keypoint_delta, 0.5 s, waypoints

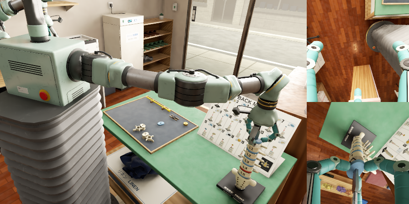R 398 507 628, 4 100 0, 71 -3 70, 29, tips 0 -24 132, 19 10 132, -19 9 132. L -578 324 1207, 0 100 0, 94 0 -34, 142, tips 0 82 147, 71 -41 147, -71 -41 147. Base. Camera 778, 2 49 87, 100 -3 0

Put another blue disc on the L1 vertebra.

R501516500508499511488501489t500507496i496493496m505494497 L499500500500500500500500500 B500500500
